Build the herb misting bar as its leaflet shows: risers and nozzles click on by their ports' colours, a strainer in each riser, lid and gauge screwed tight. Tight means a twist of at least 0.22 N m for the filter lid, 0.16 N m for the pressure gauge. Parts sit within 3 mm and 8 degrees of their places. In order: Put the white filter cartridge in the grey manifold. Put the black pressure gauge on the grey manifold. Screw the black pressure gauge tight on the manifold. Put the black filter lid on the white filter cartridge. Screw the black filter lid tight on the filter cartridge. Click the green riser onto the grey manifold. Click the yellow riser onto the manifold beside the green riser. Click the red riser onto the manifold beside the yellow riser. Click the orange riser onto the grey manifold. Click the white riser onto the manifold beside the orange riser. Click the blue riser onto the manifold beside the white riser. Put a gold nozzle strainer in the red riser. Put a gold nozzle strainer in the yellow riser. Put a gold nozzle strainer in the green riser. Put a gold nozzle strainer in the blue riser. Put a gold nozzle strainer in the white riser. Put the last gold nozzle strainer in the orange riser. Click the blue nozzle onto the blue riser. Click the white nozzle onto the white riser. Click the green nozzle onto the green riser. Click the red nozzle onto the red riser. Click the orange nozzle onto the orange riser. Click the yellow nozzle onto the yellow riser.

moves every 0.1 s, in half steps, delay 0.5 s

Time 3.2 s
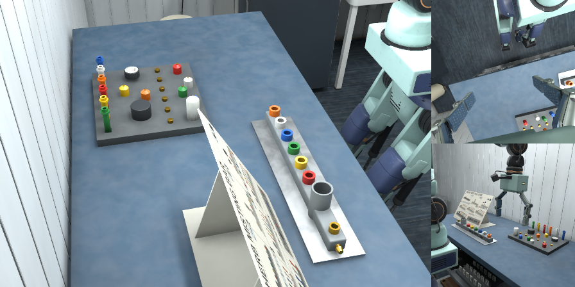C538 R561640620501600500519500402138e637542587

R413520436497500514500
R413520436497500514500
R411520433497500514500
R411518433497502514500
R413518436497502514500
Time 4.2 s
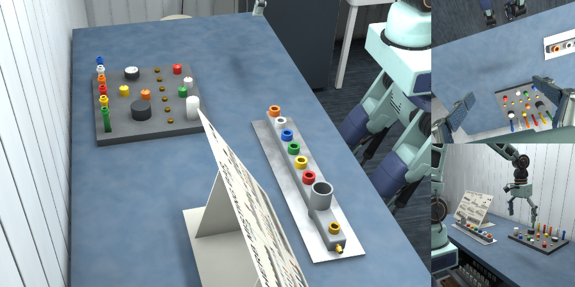C538 R519651588482598497517500402138e608545574

R416518439497500514500e450530464
R425516444498500512500
R443510458498500510500
R462506474498500508500
R482502488
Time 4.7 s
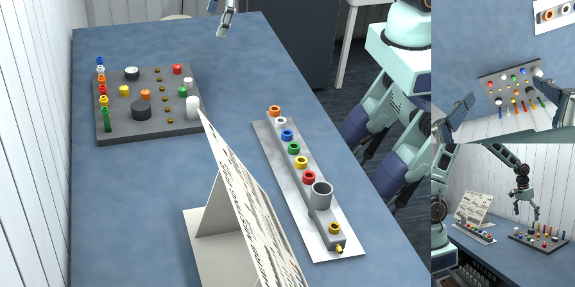C538 R495657570471596496516500401138e593551565

hold
hold
hold
hold
R503508486501500494460
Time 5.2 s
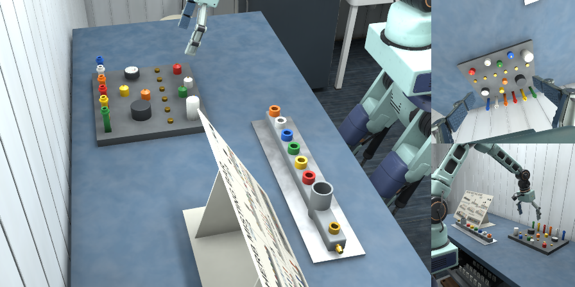C538 R480661558464593494516500401138e585557559

R506520469503498486460
R510532449504496478460
R515538436505496473460
R516540430506498471460
R516544430506498471460
